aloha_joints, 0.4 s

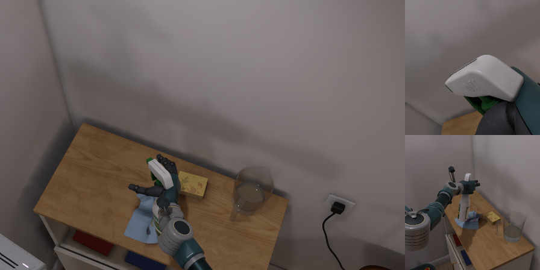R joints 74 73 -86 129 -158 26 -39, 523 -91 267, 27 88 -38, 95 -32 -5, 96, tips 16 -8 123, 23 106 124, 6 107 125, -10 38 71, -19 37 71. Torso joints 762. Camera -19 -340 1598, 47 10 -88, 35 -93 8
[1.287, 1.277, -1.500, 2.255, -2.757, 0.461, -0.687, 1.00, 0.016, -0.008, 0.123, 0.023, 0.106, 0.124, 0.006, 0.107, 0.125, -0.010, 0.038, 0.071, -0.019, 0.037, 0.071, 0.762]

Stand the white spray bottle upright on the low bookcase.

[0.954, 0.983, -1.178, 2.270, -2.881, 0.606, -0.740, 0.99, 0.016, -0.007, 0.124, 0.023, 0.106, 0.124, 0.007, 0.107, 0.125, -0.010, 0.042, 0.052, -0.023, 0.041, 0.049, 0.762]
